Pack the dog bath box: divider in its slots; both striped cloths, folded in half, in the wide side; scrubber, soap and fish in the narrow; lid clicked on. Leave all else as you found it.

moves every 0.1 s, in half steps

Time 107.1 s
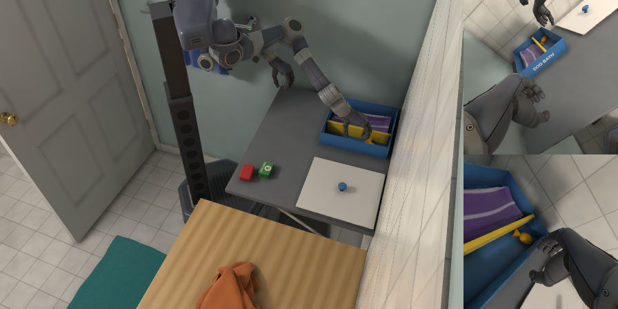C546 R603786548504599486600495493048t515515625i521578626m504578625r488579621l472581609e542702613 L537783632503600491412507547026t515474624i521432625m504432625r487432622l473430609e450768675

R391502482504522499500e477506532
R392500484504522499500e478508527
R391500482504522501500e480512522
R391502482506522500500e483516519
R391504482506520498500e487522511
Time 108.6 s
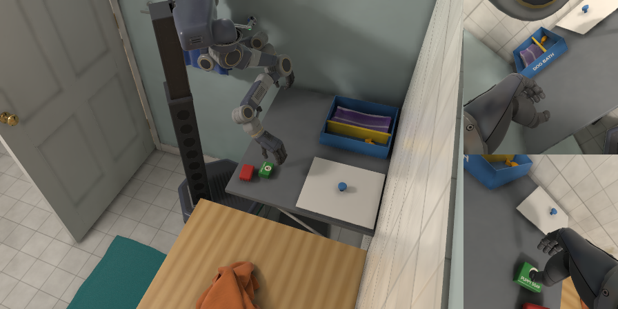C546 R521795530502600490593494463048t515515625i521578626m504578625r488579621l472581609e529739605 L537783632503600491412507547026t515474624i521432625m504432625r487432622l473430609e450768675

R454508489
R477504495
hold
hold
hold
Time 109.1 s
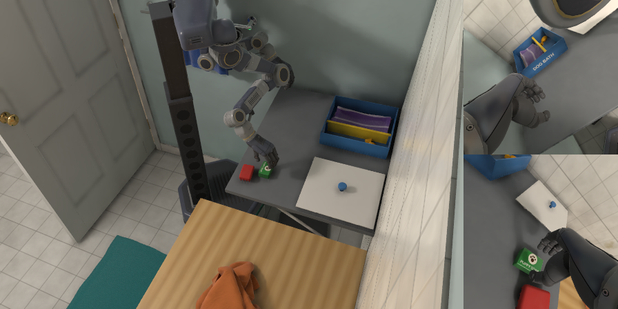C546 R513797528502600491592495462048t515515625i521578626m504578625r488579621l472581609e527744601 L538783632503600491412507547026t515474624i521432625m504432625r487432622l473430609e450768675

hold
hold
hold
R500500500
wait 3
Re509494495
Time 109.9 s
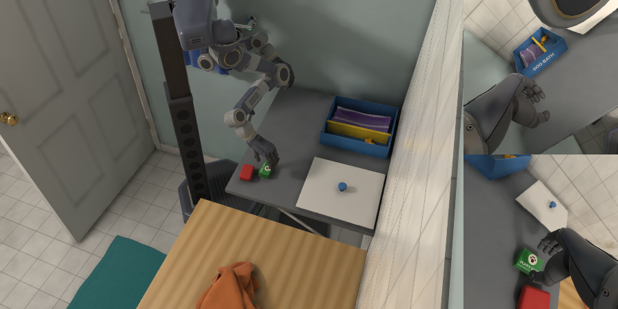C546 R513797528502600491592495462048t515515625i521578626m504578625r488579621l472581609e527744601 L537783632503600491412507547026t515474624i521432625m504432625r487432622l473430609e450768675

Re522486486
Re529482479
R498500501t500497500i500504500m500504500r500504500l500504500e528482477
R499510503t500493500i500507500m500507500r500507500l500507500e519488487
R499522504
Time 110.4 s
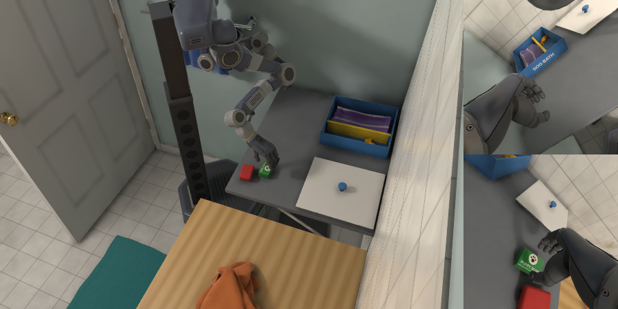C546 R513798528502600491592495462055t515512625i521582626m504582625r488582621l472585609e533740596 L537783632502600491412507547026t515474624i521432625m504432625r487432622l473430609e450768675

R499530503498502501500e507494495
R499534503e527480469
R499532498e531480457
R499524496e516490469
R499512498e503496486
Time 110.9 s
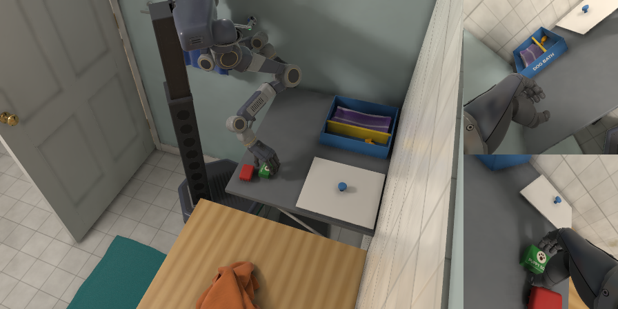C546 R513806528501600491592495461062t515508625i521585626m504585625r488585621l472588609e538737590 L538783632503600491412507547026t515474624i521432625m504432625r487432622l473430609e450769675

R498502501
hold
hold
hold
hold
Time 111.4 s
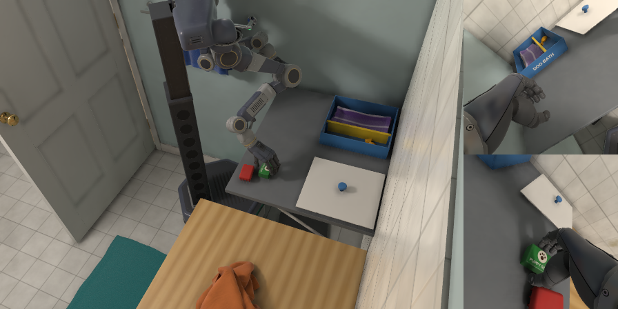C546 R513807528501600491592495461062t515508625i521585626m504585625r488585621l472588609e538737589 L537783632503600491412507547026t515474624i521432625m504432625r487432622l473430609e450768675

R499504503504500501500t500506500i500496500m500495500r500495500l500495500
R498510507508500504500
Rt500506500i500496500m500495500r500495500l500496500
Rt500504500i500496500m500495500r500495500l500496500
Rt500504500i500495500m500495500r500495500l500496500
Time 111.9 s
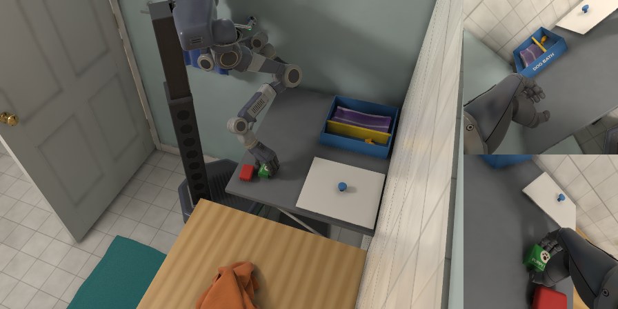C546 R513808529499600494592498461048t515516625i521579626m504578625r488578621l473580609e538737589 L538783632503600491412507547026t515474624i521432625m504432625r487432622l473430609e450768675

Rt500504500i500495500m500495500r500495500l500496500
Rt500504500i500494500m500495500r500495500l500496500
Rt500499500i500494500m501500500r500495500l500496500
Rt500503499i500498499m500499499r499500500l500494500
Rt500510498i500497499m500498499r500499500
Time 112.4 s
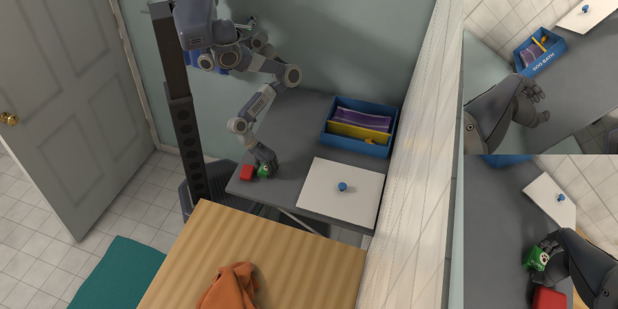C546 R513808529499600494592498461044t515515625i521574626m504575625r488574622l473574609e538737589 L537783632503600491412507547026t515474624i521432625m504432625r487432622l473430609e450768675

Rt500516497i500495498m500496499
Rt500515498i500493499
Ri500492499m500496499
R498496501t500514498r500498499
R498480501m500495499
R501460502
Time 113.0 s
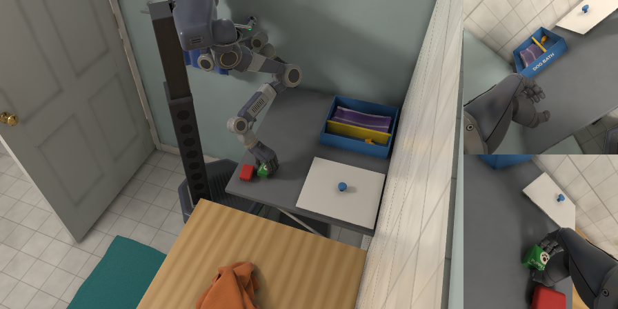C546 R513807529499600494592498461041t516518624i521575625m504575625r488574621l473572609e538736590 L537783632503600491412507547026t515474624i521432625m504432625r487432622l473430609e450768675

R512444504
R529436509e523456522
R559446517e528430541
R585462523500498500500e522412562
R599472528e509406567
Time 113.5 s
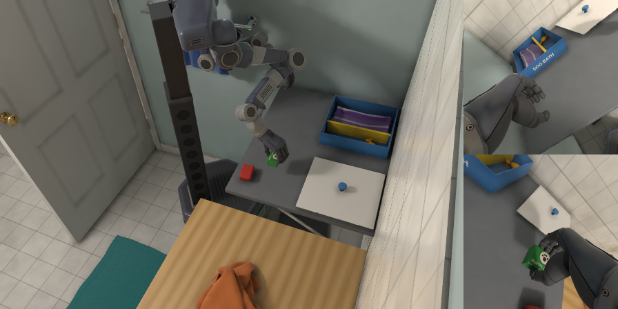C546 R526793532499600494592498462041t516518624i521575625m504574625r488574621l473572609e543722599 L538783632503600491412507547026t515474624i521432625m504432625r487432622l473430609e450768675

R602476529500498500500e502406565
R602478529500498500500e496410554
R602478529500498500500e492414543
R603482531e489422534
R603484533499498498500e487434528
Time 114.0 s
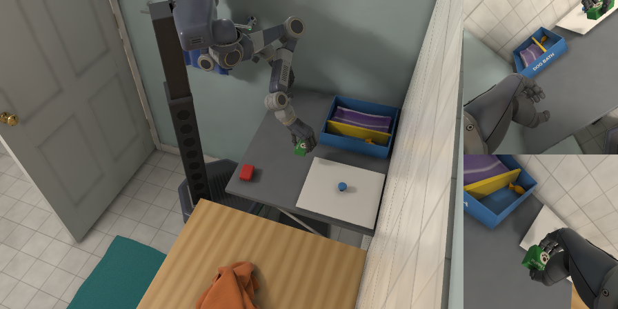C546 R554788540499600495593499463041t516518624i521575625m504574625r488574621l473572609e543698613 L537783632503600491412507547026t515474624i521432625m504432625r487432622l473430609e450768675

R602488536e488444519
R600494541499498498500e490456512
R598498543499496496500e493462509
R597500546e495472504
R597500546499498496500e495486504
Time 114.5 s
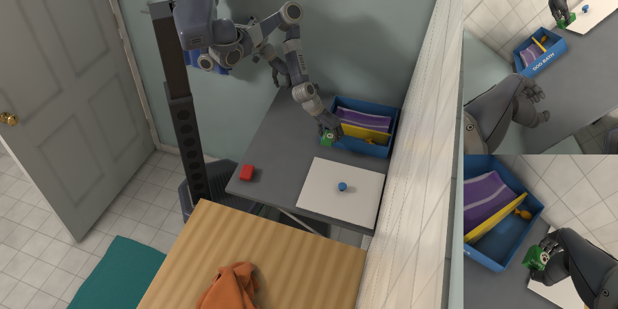C546 R582787551501600494594497465041t516518624i521575625m504574625r488574621l473572609e540686616 L537783632503600491412507547026t515474624i521432625m504432625r487432622l473430609e449768676

R597502546499498496500e501494497
R593504545e505498492
R588502543499498496500e509504488
R565502532e509508488
R542498521e505504492
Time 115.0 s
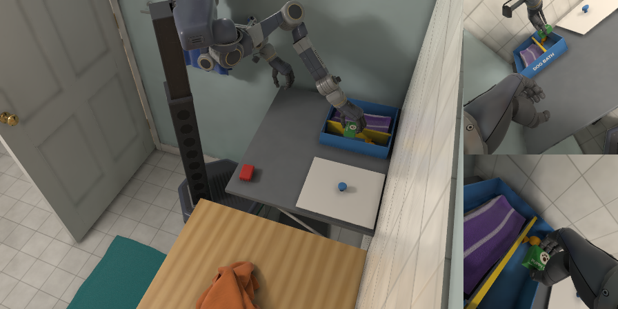C546 R607788563503600493594495467041t516518624i521575625m504574625r488574621l473572609e542685614 L538783632503600491412507547026t515474624i521432625m504432625r487432622l473430609e449768676

R519498510
R503496503499498498500
Rt499514498
hold
hold
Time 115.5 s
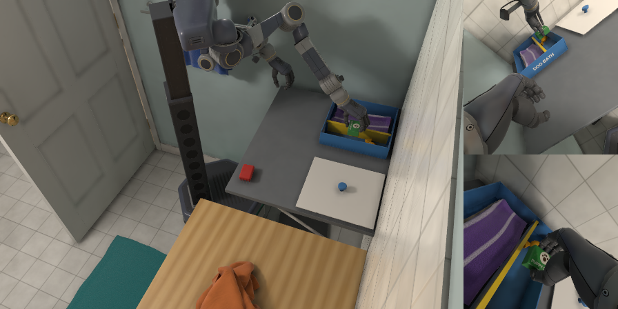C546 R609787564504600493594494468041t515518624i521574625m504574625r488574621l473572609e541686614 L537783632503600491412507547026t515474624i521432625m504432625r487432622l473430609e450769675

hold
R500512500
R504526501501500502500e505528496
R502544499
R500558500
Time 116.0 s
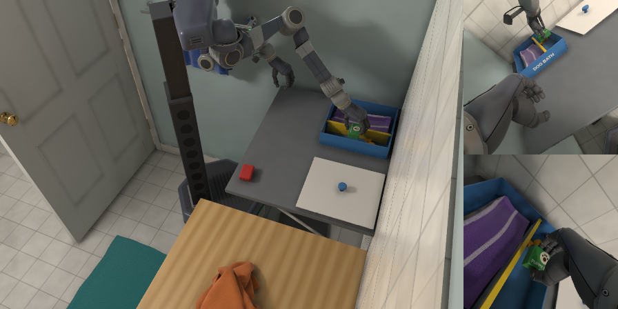C546 R610793564503600493595495468041t515518625i521574625m504574625r488574621l473572609e542692614 L538783632503600491412507547026t515474624i521432625m504432625r487432622l473430609e450768675

R498560501
R496554501
R496540499
R497524499
R498510501
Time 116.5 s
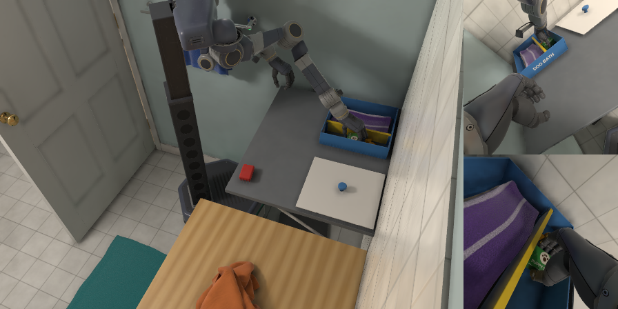C546 R610806564503600493595495468041t515518625i521574625m504574625r488574621l473572609e541706613 L538783632503600491412507547026t515474624i521432625m504432625r487432622l473430609e450768676

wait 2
Rt500511498i500495499m500497499r500499500
Rt500504500i500498500m500499500
R497498499t500499500i500501500m500501500r500501500l500501500
Rt500498500i500502500m500502500r500502500l500503500
Rt500497500i500503500m500503500r500504500l500504500
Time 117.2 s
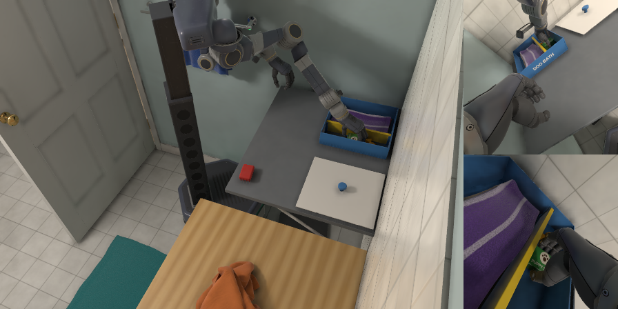C546 R610807564503600493595495468045t515516625i521576626m504576625r487576621l473573609e541706613 L537783632503600491412507547026t515474624i521432625m504432625r487432622l473430609e450768676

Rt500496500i500504500m500504500r500504500l500505500
R498498501t500496500i500505500m500505500r500505500l500508500
Rl500507500
Rl500506500
hold
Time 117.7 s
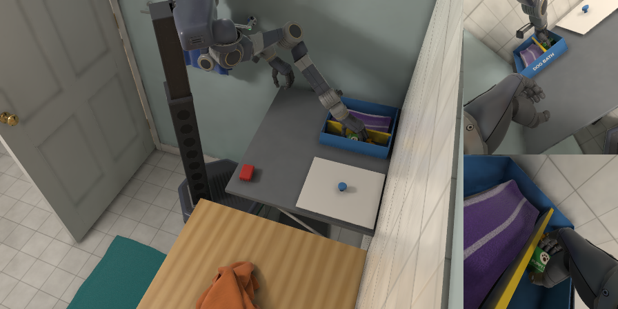C546 R610807564503600493595495468055t515512625i521581625m504582625r487582621l473583610e541706613 L537783632503600491412507547026t515474624i521432625m504432625r487432622l473430609e450768675

R497496499
R497480499
R498460501
R496432501
R490416497
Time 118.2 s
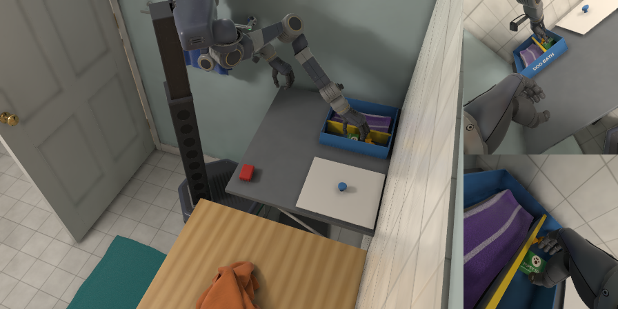C546 R610796564503600493595495468055t515512625i521582625m504582625r487582621l473585610e541699615 L538783632503600491412507547026t515474624i521432625m504432625r487432622l473430609e450768676

R465424481
R437448465499502503500
R419474453499502504500
R413492446
R408500446499500504500e492538507
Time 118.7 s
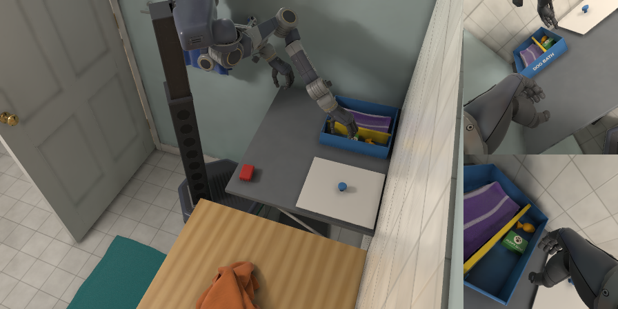C546 R591787553501600493594497467055t515512625i521582625m504582625r487582621l473585610e537696621 L537783632503600491412507547026t515474624i521432625m504432625r487432622l473430609e450768675

R408500446499500504500e501530496
R408500446e505532490
R408500446501500504500
R409502448499500504500
R408502450499502504500e510540475
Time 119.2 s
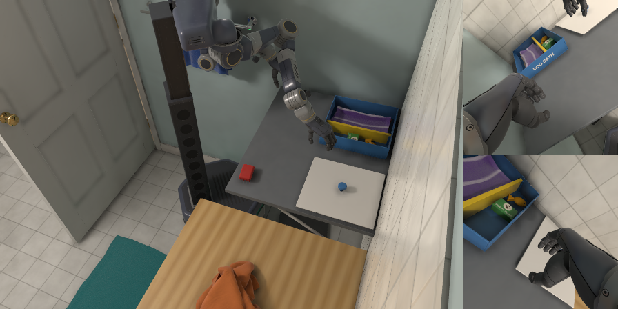C546 R567787538497600492594500467055t515512625i521582625m504582625r487582621l473585610e537706619 L537783632503600491412507547026t515474624i521432625m504432625r487432622l473430609e450768675

R402502457e511540471
R399506466501500502500e508546469
R398508475501498502500e502554470
R396508482e499556467
R395506487500498500500e497560461
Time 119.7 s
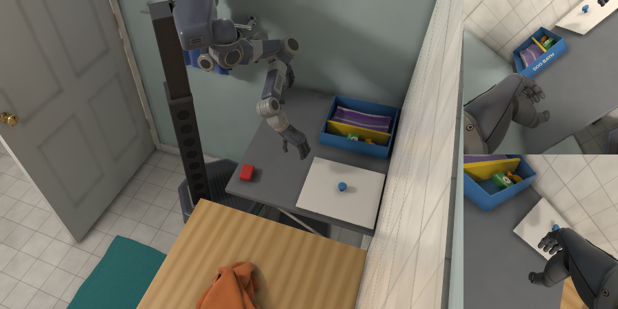C546 R539789531496600492595501467055t515512625i521582625m504582625r487582621l473585610e538720610 L537783632503600491412507547026t515474624i521432625m504432625r487432622l473430609e450768675

R395508487500496500500e496564453
R395508487e490568444
R395508487e486566433
R395510487502498499500e486566420
R395508487e473570418
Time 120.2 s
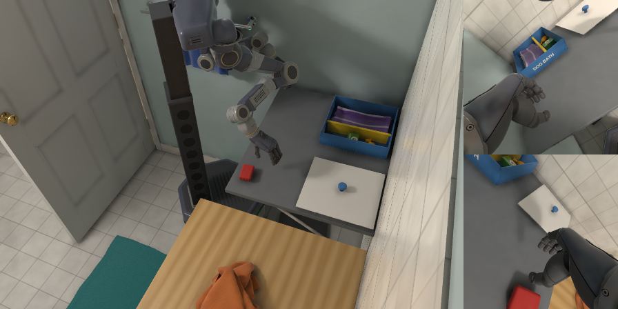C546 R511791527497600492595501470055t515512625i521582625m504582625r487582621l473585610e536738593 L537783632503600491412507547026t515474624i521432625m504432625r487432622l473430609e450768675

R398508488501496502500e455572429
R407508489
R429506492
R454502495
R478500499
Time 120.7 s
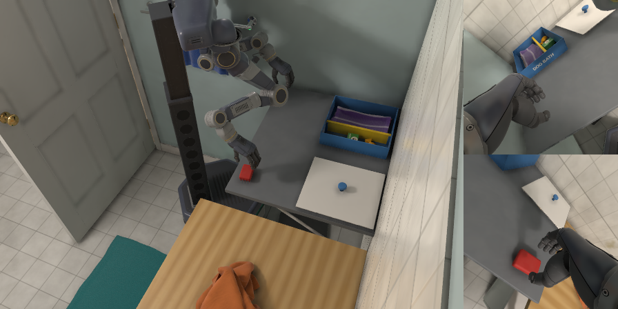C546 R493792524496600493596501471055t515512625i521582625m504582625r487582621l473585610e524753579 L537783632503600491412507547026t515474624i521432625m504432625r487432622l473430609e450768675

R494500500
hold
hold
R498516501t500496500i500504500m500504500r500505500l500504500
R499534503t500495500i500506500m500506500r500506500l500505499
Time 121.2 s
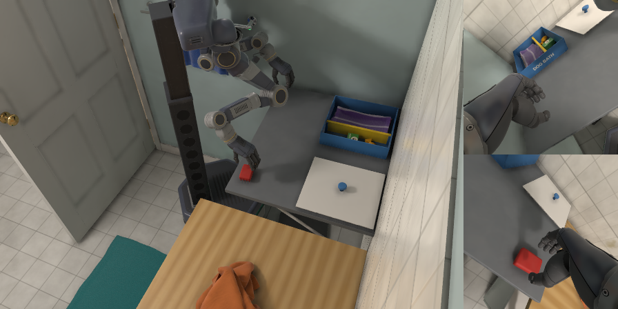C546 R492795524496600493596502471059t515510625i521584626m504584625r487585621l473588610e524753579 L537783632503600491412507547026t515474624i521432625m504432625r487432622l473430609e450768675

R499544503
R499546503i500502500
R499542503
R498532501
R498516501
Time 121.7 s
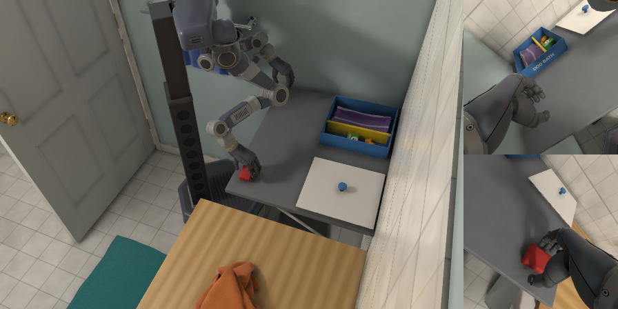C546 R492806525496600493596502471066t515507625i521587626m504588625r487588621l474586610e524753580 L538783632503600491412507547026t515474624i521432625m504432625r487432622l473430609e450768675

R498504501
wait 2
R498502501t500504500i500495500m500495500r500495500l499500499
R498506501501500497500l499500499
Rt500504500i500496500m500495500r500495500l499501499
R497500499500500500500t500504500i500495500m500495500r500495500
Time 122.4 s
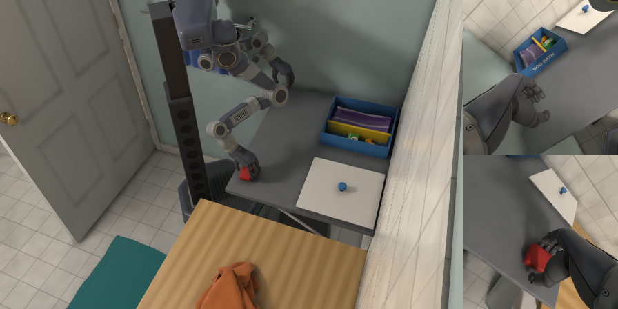C546 R493807525497600493596501471058t515510625i521583626m504583625r487583621l474583611e524753580 L538783632503600491412507547026t515474624i521432625m504432625r487432622l473430609e450768675

Rt500504500i500495500m500495500r500495500l499503498
Rt500504500i500495500m500495500r500495500l499505498
Rt500504500i500495500m500495500r500495500l499508498
Rt500504500i500495500m500495500r500495500
Rt500501500i500499500m501500500r500495500
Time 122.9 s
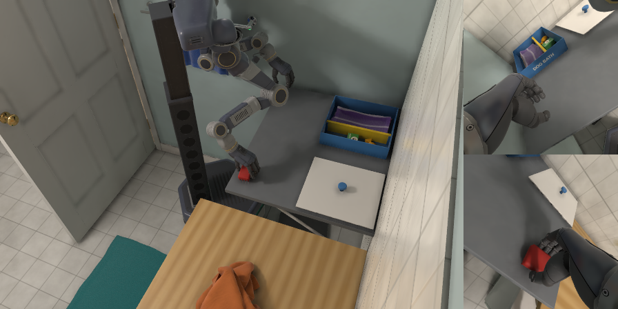C546 R493807524497600493596501471047t515514625i521576626m504576625r487576622l473589609e524753580 L538783632503600491412507547026t515474624i521432625m504432625r487432622l473430609e450768675

Rt500507499i500498499m500500499r500499500
Rt501513498i500495499m500499499r500499500
Rt500516498i500493499m500497500
Rt500514498m500497500
R498496501t500514498i500491499m500495499l500499500
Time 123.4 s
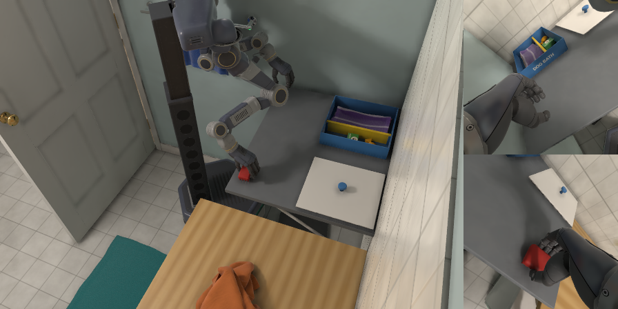C546 R493807524496600493596501471044t516517624i521576625m504576625r487576622l473590609e524753580 L537783632503600491412507547026t515474624i521432625m504432625r487432622l473430609e450768675

R499480503r500497499
R501460502
R513442502l500498500e515490499
R532436506
R563450509
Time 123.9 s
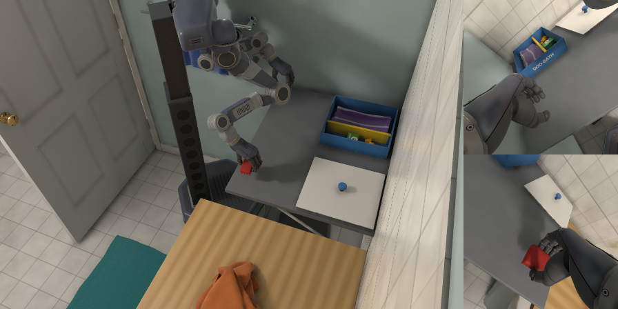C546 R495797525496600493596501471044t516517624i521575625m504575625r487575621l473588609e527750581 L537783632503600491412507547026t515474624i521432625m504432625r487432622l473430609e450768675

R589468512500502500500t499514498i499492499l500498500
R603478516
R608480516499502498500e543412574
R607482515499504498500l500498500e532412571
R605482513e521416569
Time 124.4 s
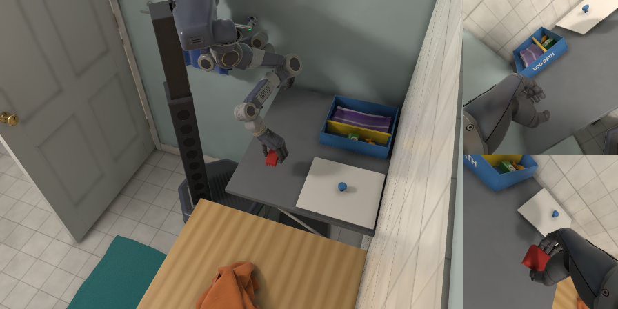C546 R524789529497600493595501469044t515517624i521575626m504575625r487575621l473585609e539730599 L538783632503600491412507547026t515474624i521432625m504432625r487432622l473430609e450768675

R607482515500502500500e510420562
R608482516e503426554
R606484522499502498500r501498500l500499500e497430550
R604486529e493434545
R598490541497502499500e483438548
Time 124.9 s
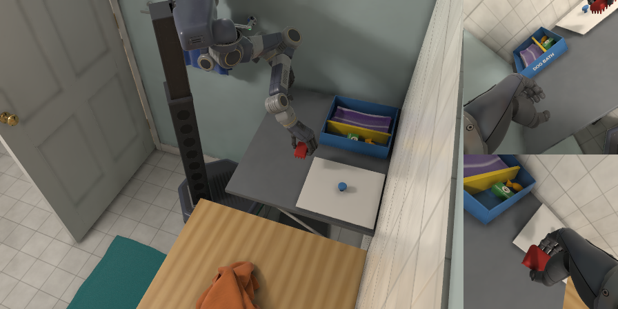C546 R554785534497600494594501467044t515517624i521575626m504575625r488575622l473583609e540710613 L538783632503600491412507547026t515474624i521432625m504432625r487432622l473430609e450768675

R592494556497504499500e474442552
R584496570l500499500e469446549
R577500579499502496500e469448543
R572502582499502496500
R570504583
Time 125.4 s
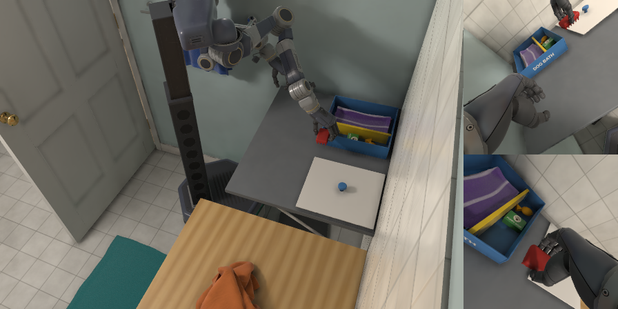C546 R577785553498600493594499465044t515517624i521575626m504575625r488575622l473582609e532695626 L537783632503600491412507547026t515474624i521432625m504432625r487432622l473430609e449768676

R569504579499502498500l500498500
R564502573e497454499
R550500556499502498500e504458492
R532498535e507472489
R514498516499500498500l500498500e504488494
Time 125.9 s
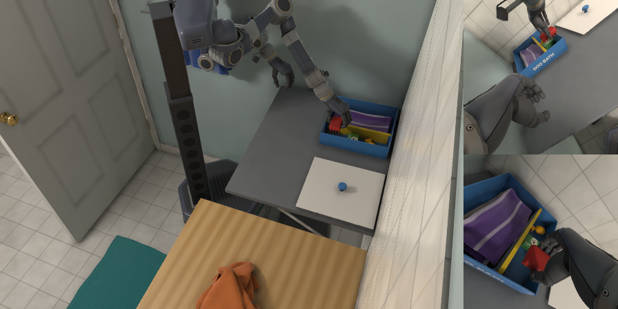C546 R592786571499600492593498463044t515517624i521575626m504575625r488575622l473580609e531684626 L538783632503600491412507547026t515474624i521432625m504432625r487432622l473430609e450768675

Re503496497
hold
hold
Rl500498500
hold
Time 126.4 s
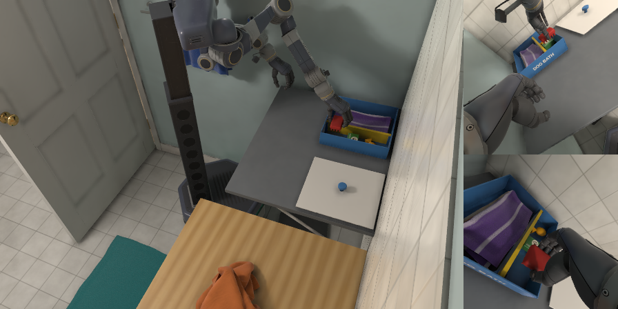C546 R593786571499600492593498464044t515516624i521575626m504575625r488575622l473578609e531684626 L537783632503600491412507547026t515474624i521432625m504432625r487432622l473430609e449768676

R497506499
R497520499501498502500
R498536501501496502500
R497552499
R498560501
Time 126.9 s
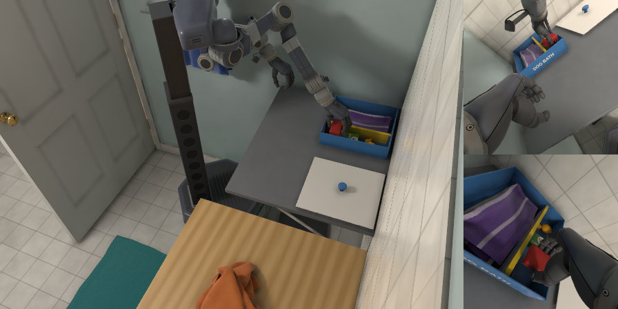C546 R593796571498600492594499465044t515516624i521575626m504575625r488575622l472577609e532692626 L537783632503600491412507547026t515474624i521432625m504432625r487432622l473430609e449768676

R496560501
R496548499
R497532499
R498518501
R498506501
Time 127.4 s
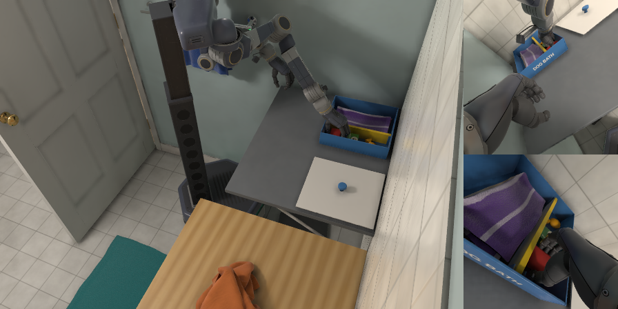C546 R593806571499600492594499465044t515517624i521575626m504575625r488575622l472577609e531704626 L537783632503600491412507547026t515474624i521432625m504432625r487432622l473430609e449768676

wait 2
Rt499511498i500494499m501497499r500498500l500499500
Rt500504500i500498500m500499500r500499500
Rt500499500i500501500m500501500r500501500l500501500
Rt500498500i500502500m500502500r500502500l500503500
Rt500497500i500503500m500503500r500504500l500505500
Rt500496500i500504500m500504500r500504500l500505500
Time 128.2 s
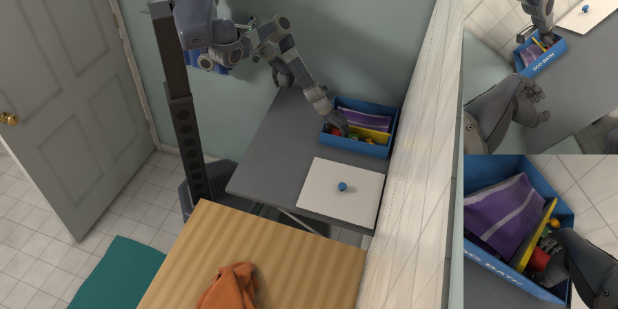C546 R593806571498600492594499465049t515514625i521578626m504578625r488578622l472579609e531704626 L537783632503600491412507547026t515474624i521432625m504432625r487432622l473430609e449768676

Rt500496500i500506500m500505500r500506500l501505500
hold
Ri500502500l500503500
hold
R499496498m500501500
R497480499
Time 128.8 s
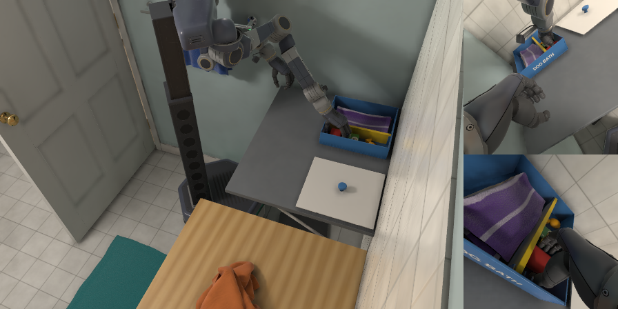C546 R593805571498600492594499465058t515510625i521583626m504583625r488583622l473586609e531704626 L537783632503600491412507547026t515474624i521432625m504432625r487432622l473430609e449768676

R497460499
R497434499e510430498
R497418491e512414492
R494428460500496500500e515442484
R491452427502494499500e529482468
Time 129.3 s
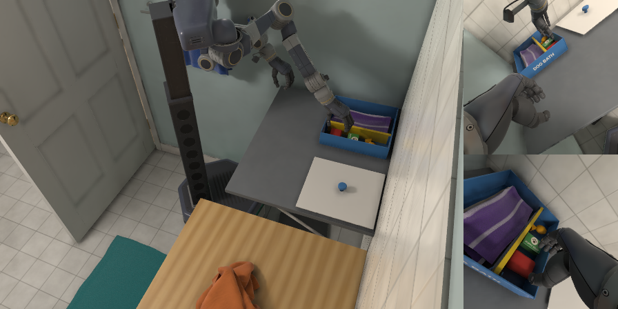C546 R592788565499600492594498467059t515510625i521583626m504583625r488583622l473586609e533689625 L537783632503600491412507547026t515474624i521432625m504432625r487432622l473430609e450769675

R487478405504492501500
R488492396504492501500
R487498394504492499500e547540434
R488496396504492499500e547532424
R486496397502490499500e545524414
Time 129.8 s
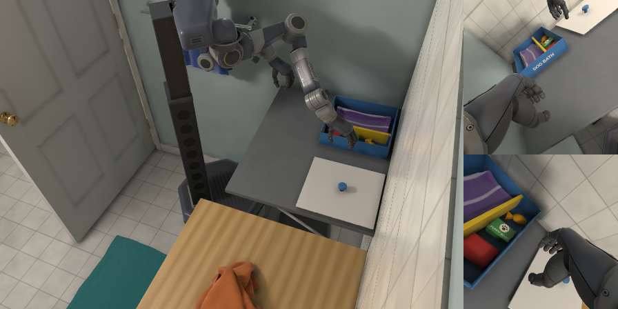C546 R590786537499600496597500474059t515510625i521583626m504583625r488583622l473586609e545696609 L538783632503600491412507547026t515474624i521432625m504432625r487432622l473430609e449768676

R486496397502490499500e540522409
R487496398504492499500e533522403
R487498398504492499500e525522399
R488496396502492499500e518520396
R487500398502492499500e510518392
